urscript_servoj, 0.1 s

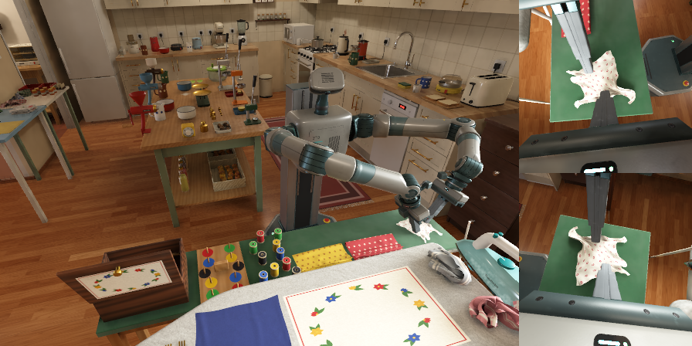R joints 108 5 -114 86 -62 45 -19, 605 169 817, 1 43 -90, 100 -2 1, 0. L joints 98 58 -98 106 112 -68 -47, 574 248 817, -1 -44 -90, -100 1 0, 0. Torso joints 525. Base. Camera 1226 -654 1633, -81 23 -54, 29 96 -3
servoj([1.8787, 0.0802, -1.9862, 1.5091, -1.0782, 0.7891, -0.3313]) # right
rq_move(255) # right
servoj([1.7023, 1.0142, -1.7177, 1.8567, 1.9489, -1.1951, -0.8153]) # left
rq_move(255) # left
set_torso([0.525])
set_base([0.000, 0.000, 0.0000])

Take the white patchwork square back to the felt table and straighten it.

servoj([1.8895, 0.1227, -2.0007, 1.5588, -1.0842, 0.7816, -0.3314]) # right
rq_move(254) # right
servoj([1.7001, 1.0147, -1.7194, 1.8493, 1.9469, -1.1972, -0.8224]) # left
set_base([0.000, 0.000, 0.0001])
